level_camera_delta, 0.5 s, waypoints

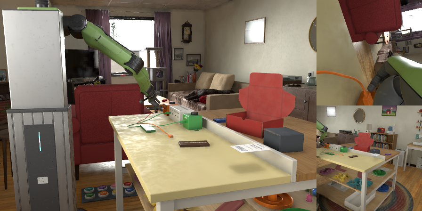R 8 343 1896, 64 74 22, -31 -1 95, 22, tips 15 22 124, 15 73 126, 6 44 73, -10 41 65. Base. Camera 387, 0 17 99, 100 1 0

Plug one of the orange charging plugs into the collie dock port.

R491501499501501504501t500500501i500500500m500500501r500500500 B500500500
